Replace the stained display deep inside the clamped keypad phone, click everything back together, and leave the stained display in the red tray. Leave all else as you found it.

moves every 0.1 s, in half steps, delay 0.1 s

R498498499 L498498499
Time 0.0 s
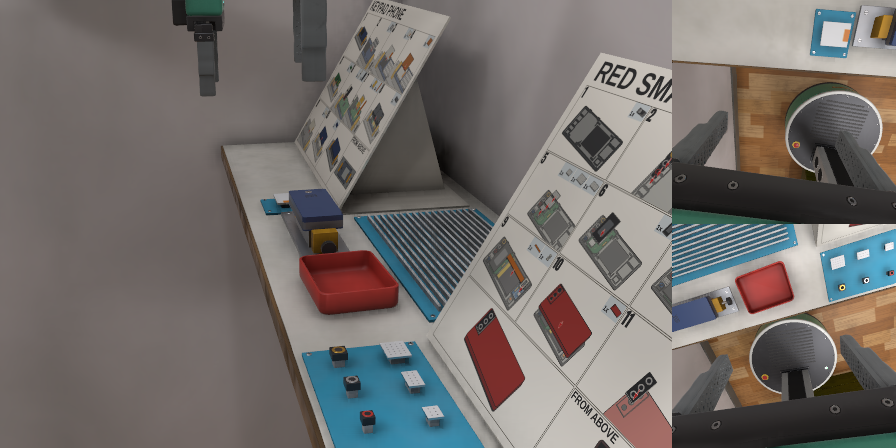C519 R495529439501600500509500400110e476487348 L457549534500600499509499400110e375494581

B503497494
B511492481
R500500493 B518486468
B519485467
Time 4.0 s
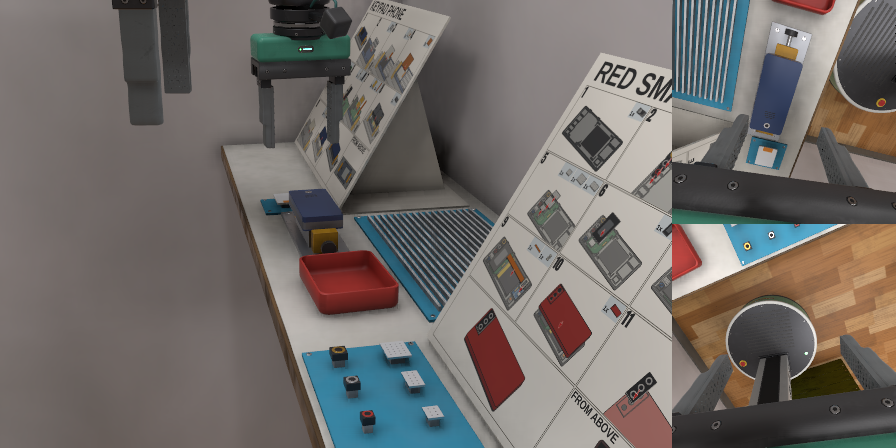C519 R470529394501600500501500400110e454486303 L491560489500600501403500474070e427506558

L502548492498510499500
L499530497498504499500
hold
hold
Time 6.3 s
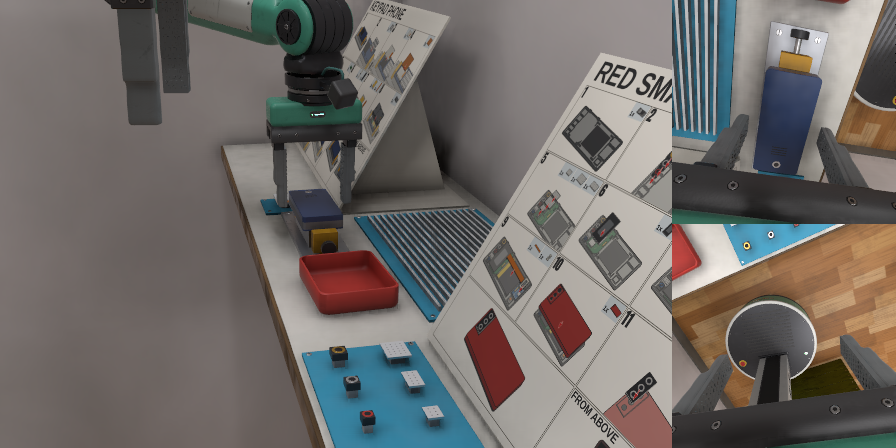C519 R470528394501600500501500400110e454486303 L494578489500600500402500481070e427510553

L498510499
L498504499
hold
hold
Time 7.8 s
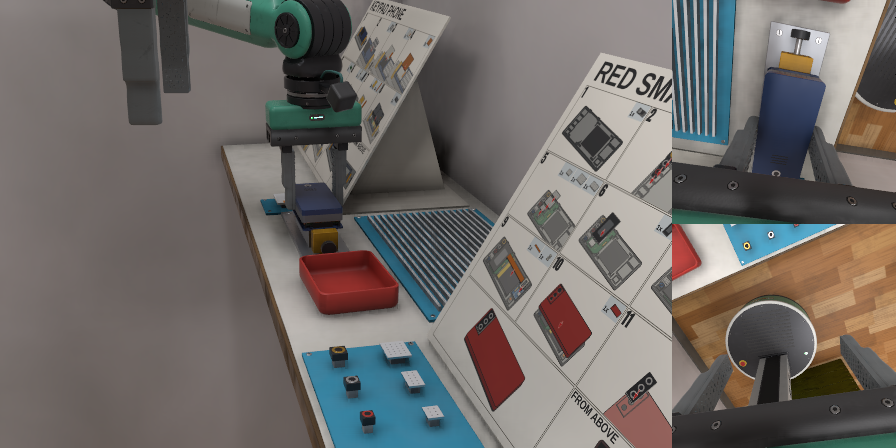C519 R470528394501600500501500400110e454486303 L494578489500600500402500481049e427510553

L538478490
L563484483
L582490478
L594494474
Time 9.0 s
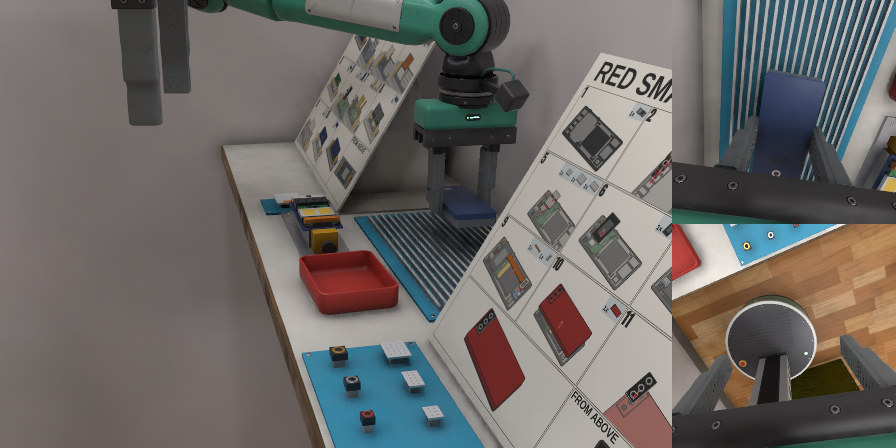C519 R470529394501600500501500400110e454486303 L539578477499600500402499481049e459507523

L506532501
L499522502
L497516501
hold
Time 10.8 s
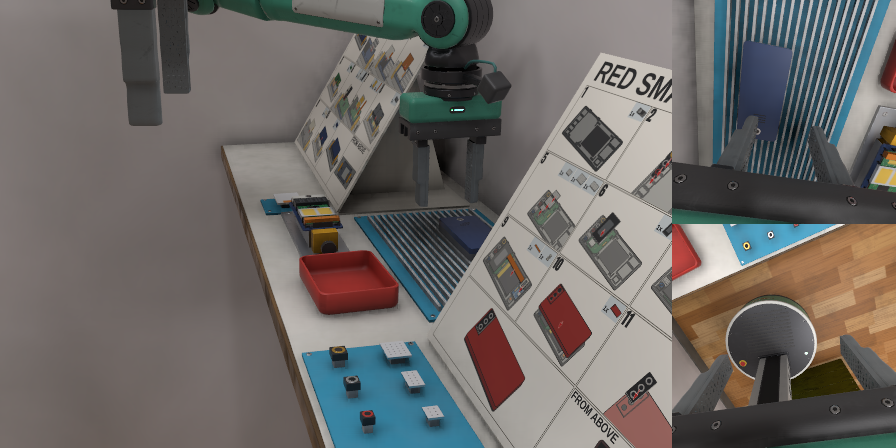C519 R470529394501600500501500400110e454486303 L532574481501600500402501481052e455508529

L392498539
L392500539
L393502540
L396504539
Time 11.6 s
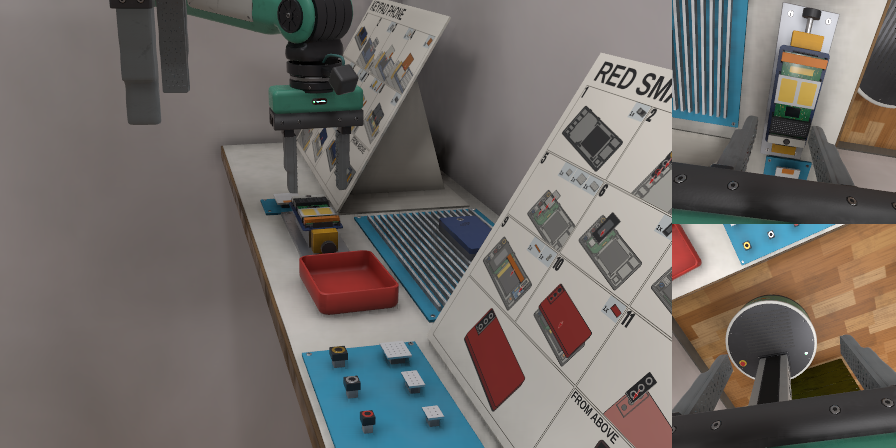C519 R469528394501600500501500400110e454486303 L494575495501600499402501481052e425508557

L495512501
hold
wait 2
L498500499
L498504499
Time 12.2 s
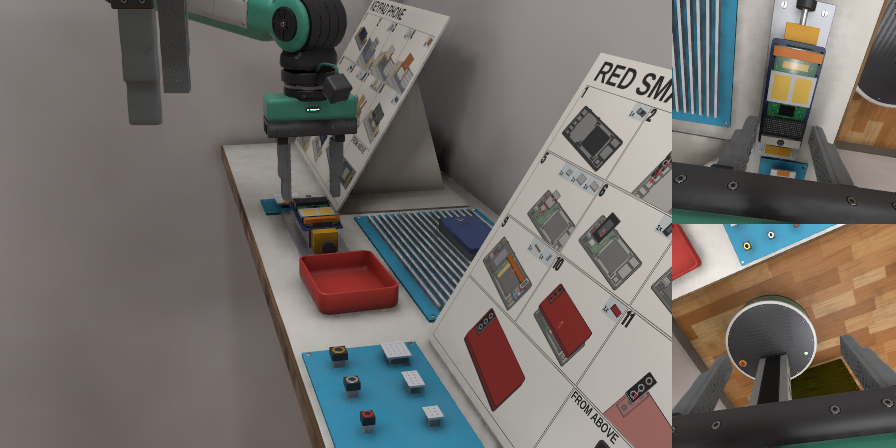C519 R470528394501600500501500400110e454486303 L493578496500600499402500481052e423508557

L498508499
L498508499
hold
L497500501
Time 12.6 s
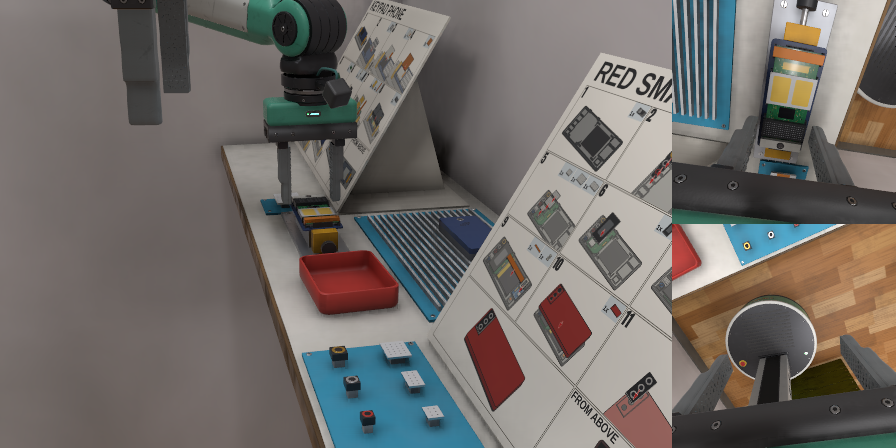C519 R470529394501600500501500400110e454486303 L493579495500600499402500481052e423508557

L497498501500500500480
hold
hold
hold
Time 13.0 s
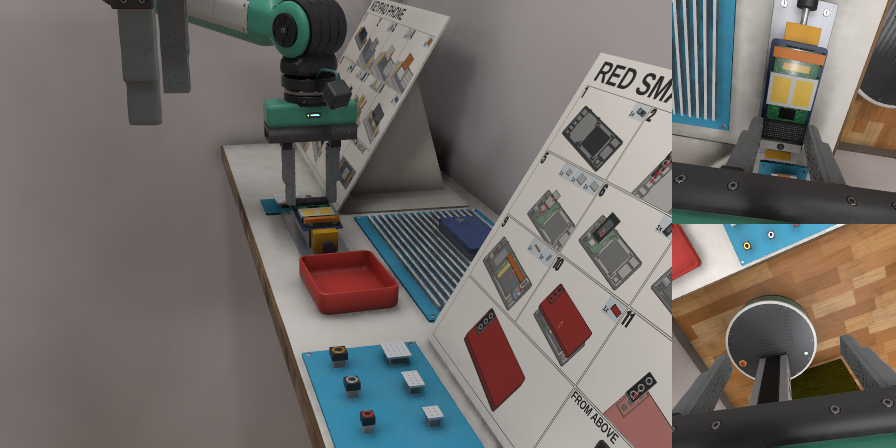C519 R470529394501600500501500400110e454486303 L493579495500600499402500481042e423508557

hold
hold
L500492500
L501484498
L507480492
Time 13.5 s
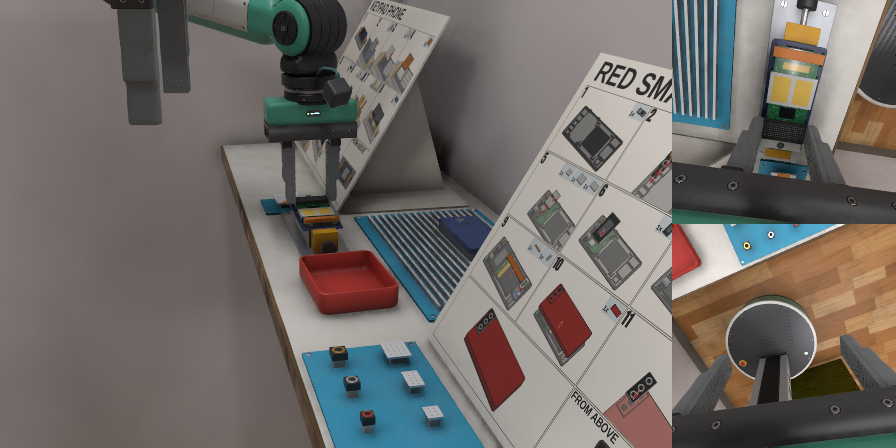C519 R470528394501600500501500400110e454486303 L493579495500600499402500481042e423508557

L521478484
L543482470
L563488456
L578494446
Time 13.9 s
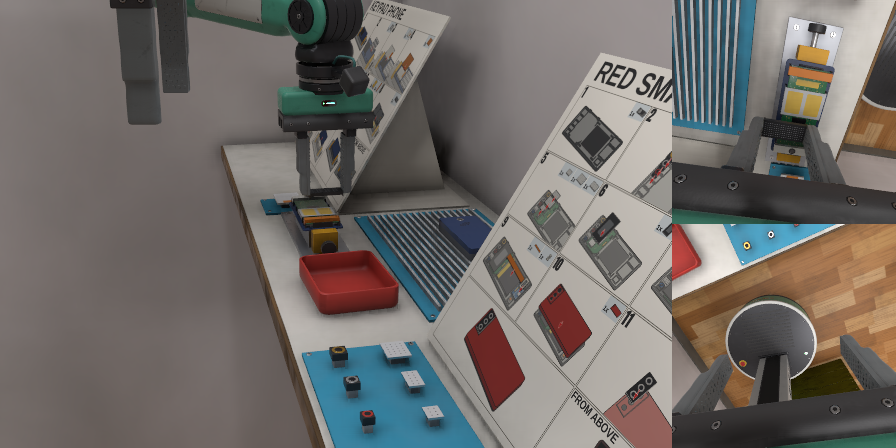C519 R469528394501600500501500400110e454486303 L499575491500600499402500481042e428509554

L584498443
L583504442
L575512447
L558526460
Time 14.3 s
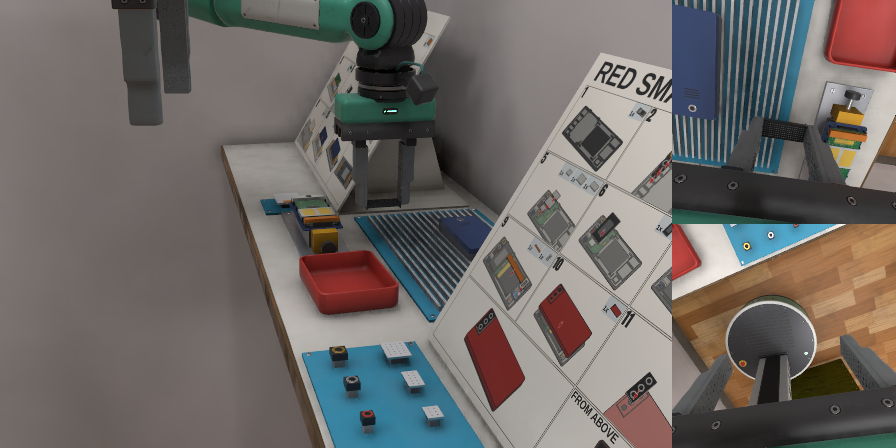C519 R470529394501600500501500400110e454486303 L517576479500600499402500481042e442511540

L541538473
L521538487
L507532495
L500524500
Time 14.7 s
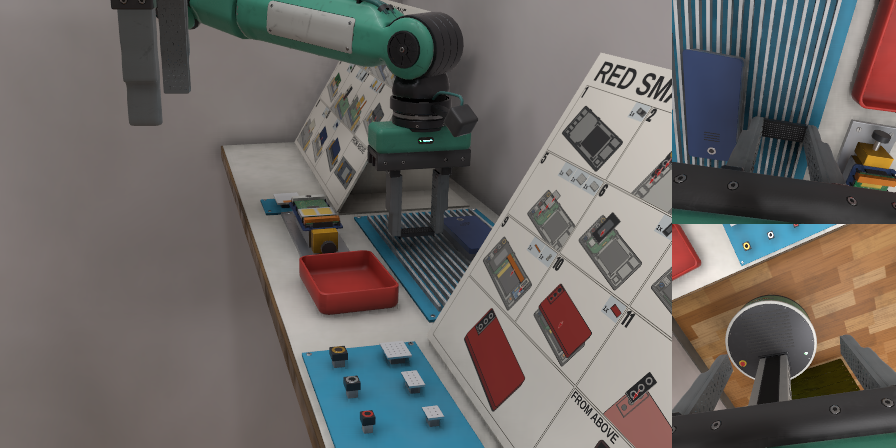C519 R470529394501600500501500400110e454486303 L525583474500600500402500481042e449512529

L498516499
L497508501
L497502501500500500510
hold
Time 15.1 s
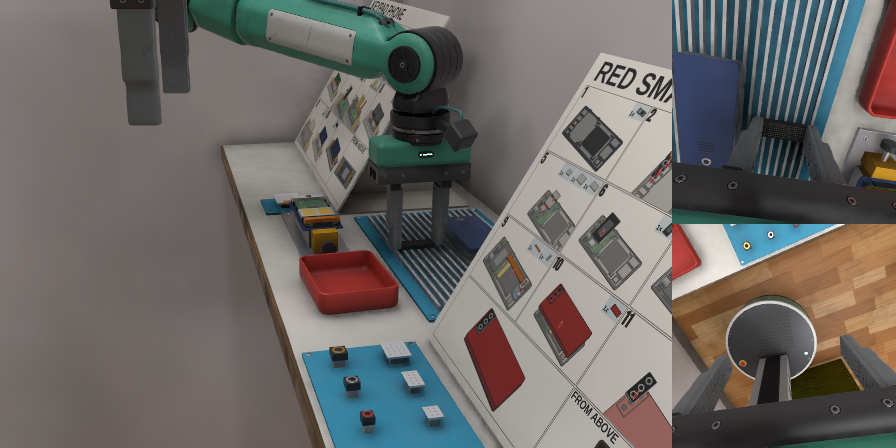C519 R470529394501600500501500400110e454486303 L525586474500600499402500481042e449513527

hold
hold
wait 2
L497486501
L496472502
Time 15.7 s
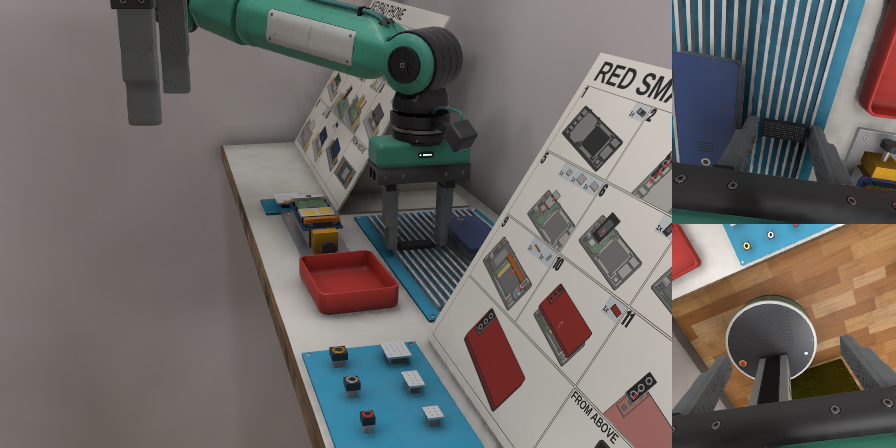C519 R470529394501600500501500400110e454486303 L525586474500600499402500481052e449513527

L489456507
L477448516
L458454533
L440466548
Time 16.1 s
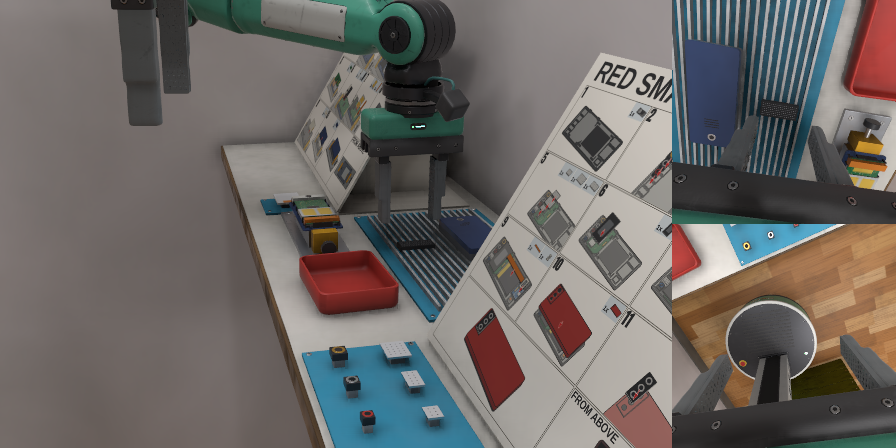C519 R470529394501600500501500400110e454486303 L522577476501600499402501481052e448512532

L423482561
L414492568
L411500569
L416502564
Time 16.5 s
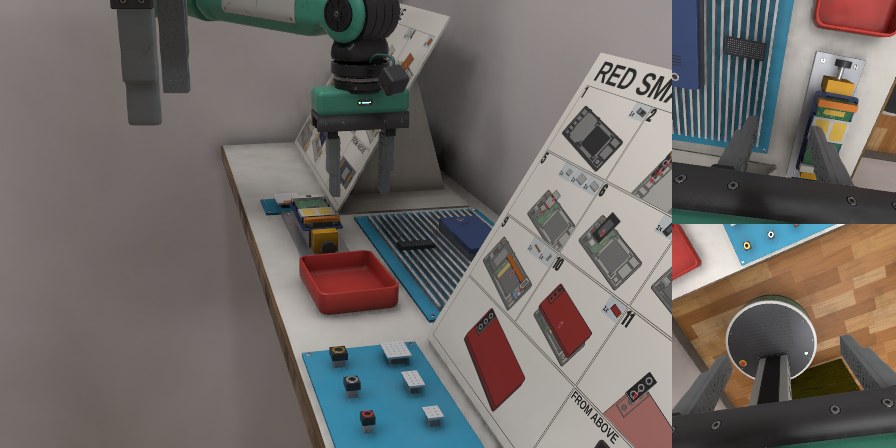C519 R470528394501600500501500400110e454486303 L506574489501600499402501481052e436510547

L428506555
L445508542
L467514525
L485516510
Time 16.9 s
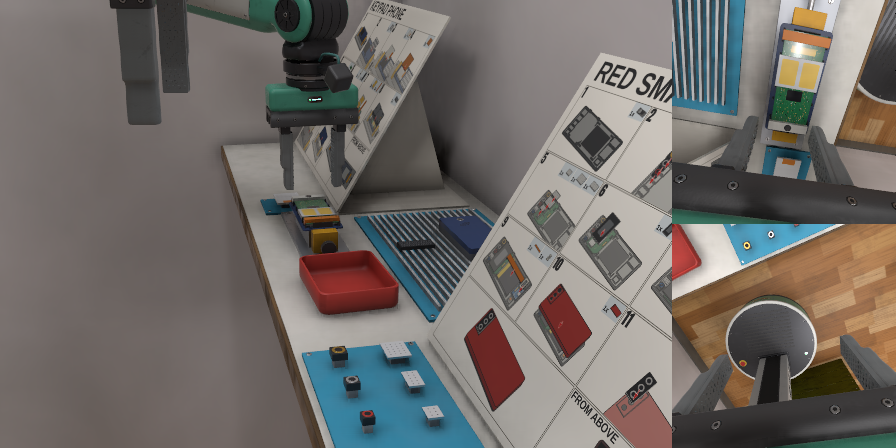C519 R469528394501600500501500400110e454486303 L493576500500600499402500481052e423506559

hold
L498504499
hold
hold
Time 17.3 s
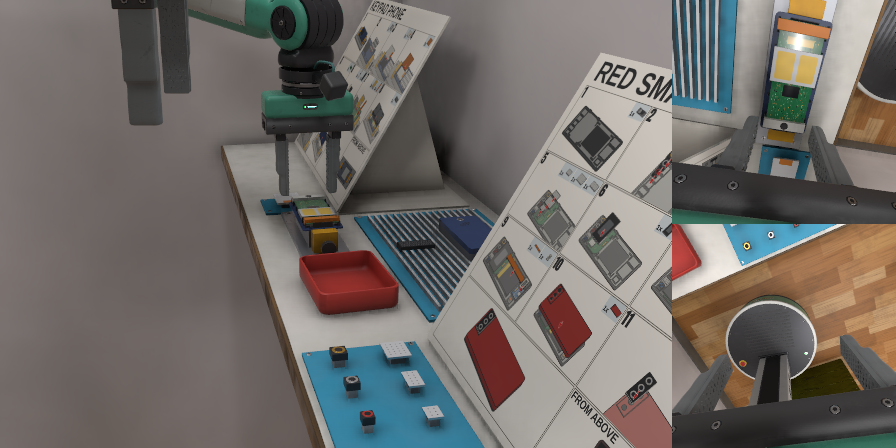C519 R470529394501600500501500400110e454486303 L492578501500600499402500481052e421506560

L498500499
L498504499
L498506499
L498506499
L498504499
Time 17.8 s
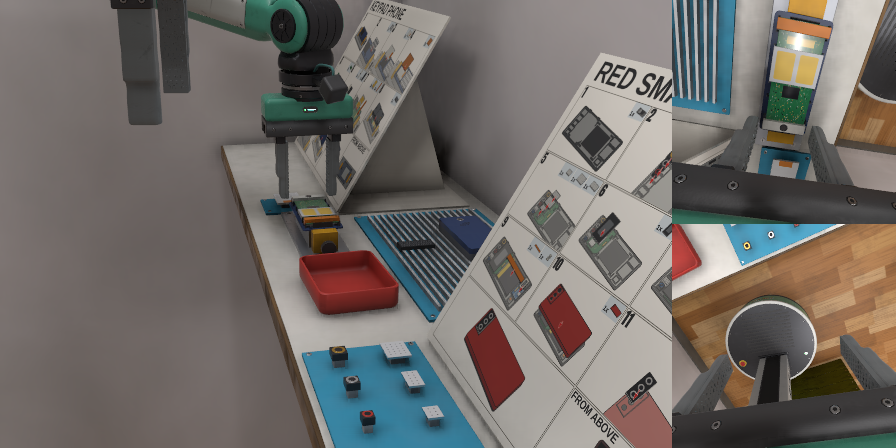C519 R470528394501600500501500400110e454486303 L492579501500600499402500481052e421506560

hold
hold
L499498502501500498480
hold
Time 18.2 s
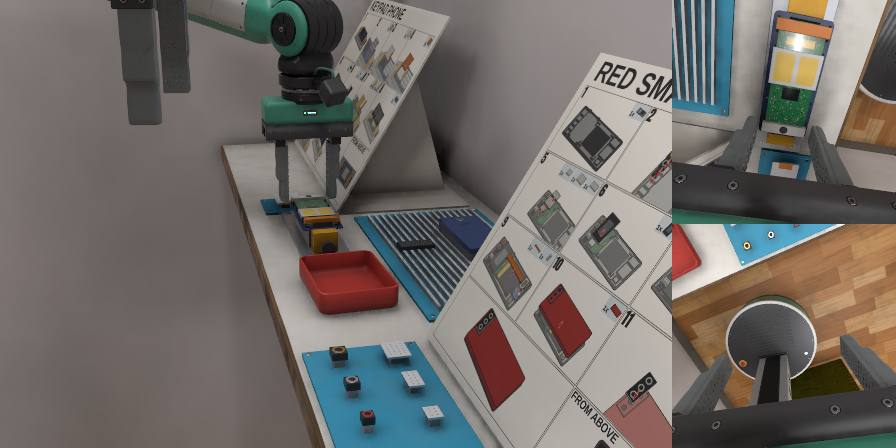C519 R470528394501600500501500400110e454486303 L492580500500600499402500481052e421506559

hold
hold
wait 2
L498490499
L499484497
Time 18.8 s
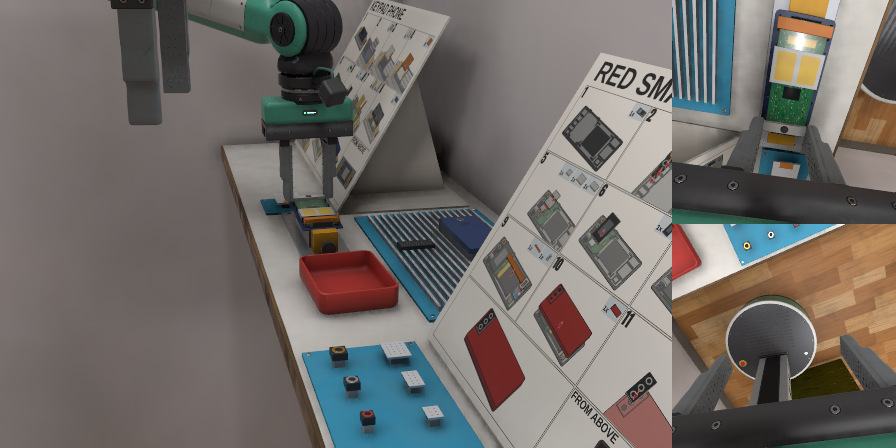C519 R470529394501600500501500400110e454486303 L492580501501600500402501481042e421506560

L506478494
L517478487
L541482473
L563488460
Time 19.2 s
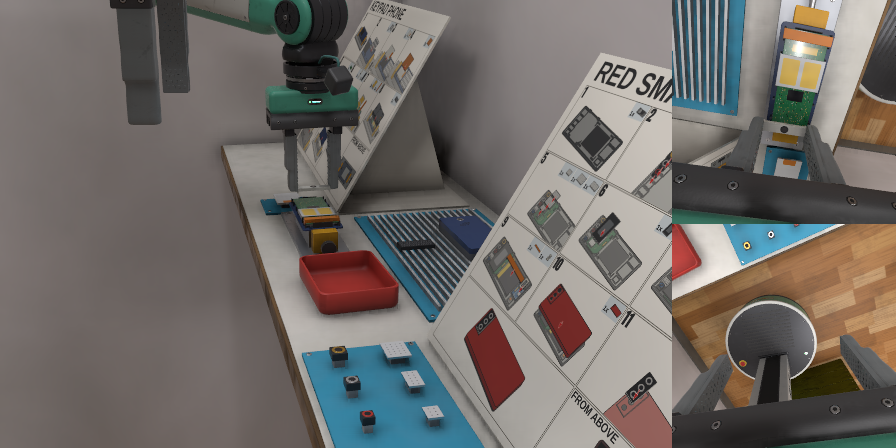C519 R469528394501600500501500400110e454486303 L494576499501600500402501481042e423506559

L580492450
L587496446
L584506447
L575516451
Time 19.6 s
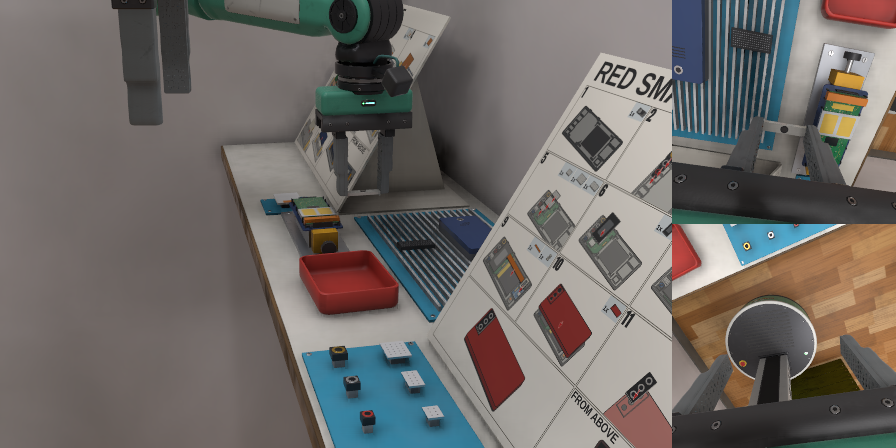C519 R470529394501600500501500400110e454486303 L512575489500600500402500481042e436510548

L557528462
L538538474
L519540488
L506532497
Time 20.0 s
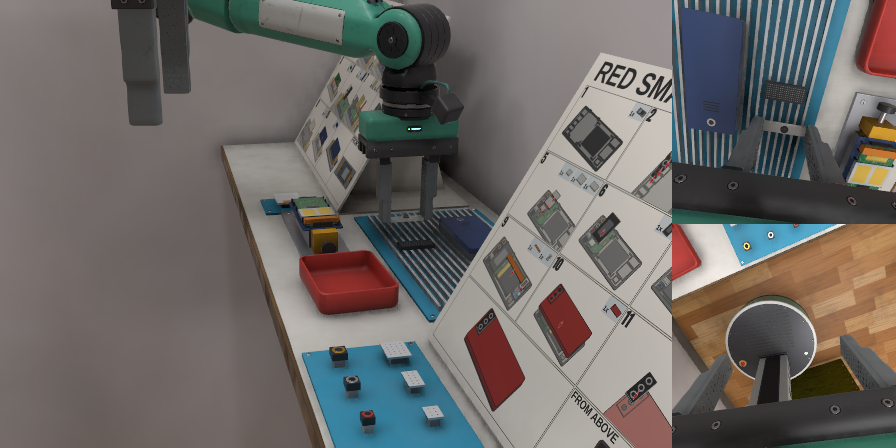C519 R470529394501600500501500400110e454486303 L523582481500600500402500481042e446512535

L500522500
L499514502
L499506502
L497502501500500500511
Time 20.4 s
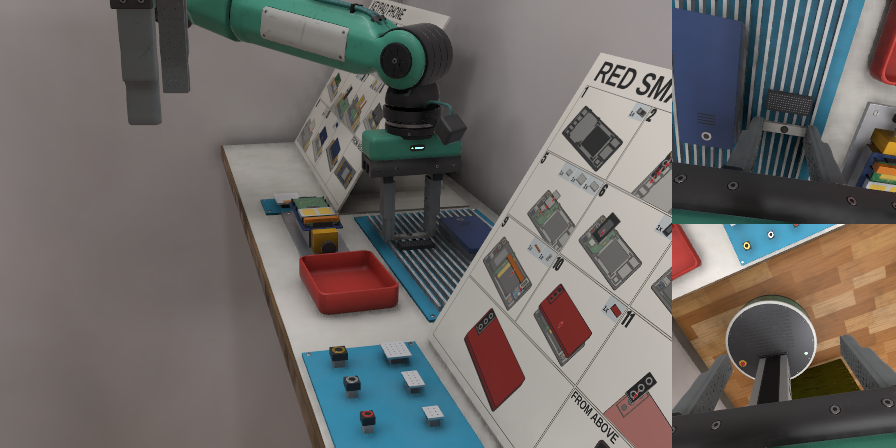C519 R470528394501600500501500400110e454486303 L523586481501600500402501481042e446513532

hold
hold
hold
hold
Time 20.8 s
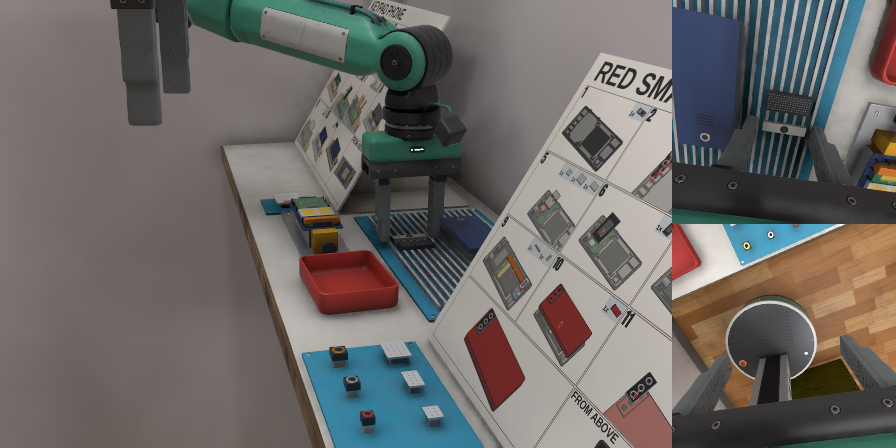C519 R470529394501600500501500400110e454486303 L523587481501600500402501481053e446513532

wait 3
L498486499
L497474501
L487458502
L474450505
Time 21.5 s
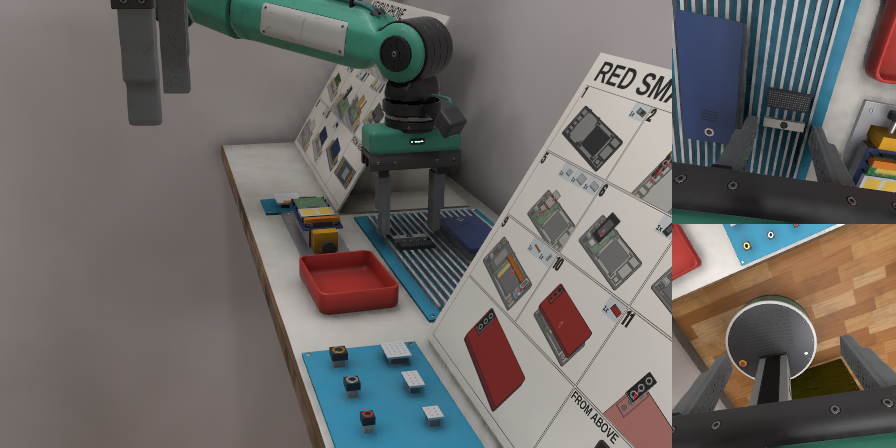C519 R470529394501600500501500400110e454486303 L523583481501600500402501481053e446512533

L449452507
L428466511
L409484514
L402496517
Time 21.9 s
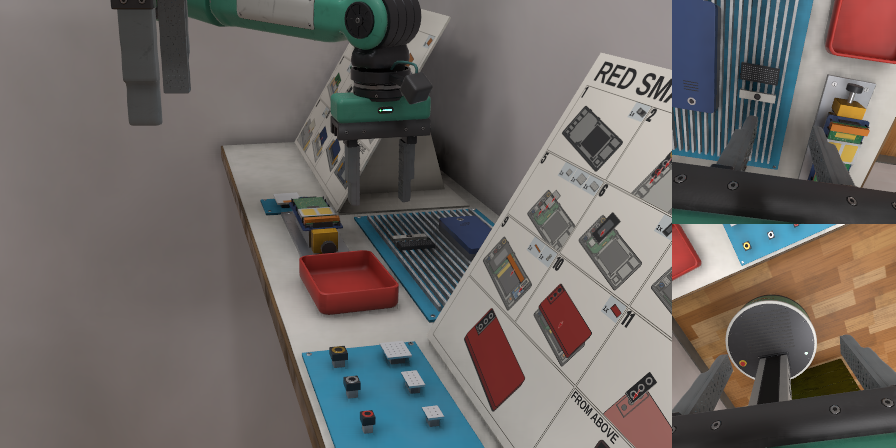C519 R470529394501600500501500400110e454486303 L512575483501600500402501481053e441511541

L410504515
L431510511
L460516505
L485518503
